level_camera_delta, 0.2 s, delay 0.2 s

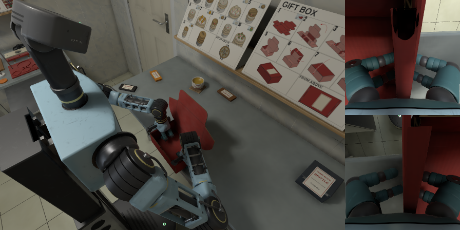R 24 899 466, -1 100 1, -56 -1 83, 15, tips 19 -14 107, 19 18 107, -19 17 107, -19 -5 107. L -102 903 651, 1 100 -1, -57 1 82, 15, tips 19 15 109, 19 -15 109, -19 -16 109, -19 16 109. Base. Camera 1703, -5 75 66, 100 6 0

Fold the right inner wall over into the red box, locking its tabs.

R497510502498499500501t500501500i500500500m500499499r500503499 L498509499501500501501t500500500i500500500m500500500r500500500 B500500500
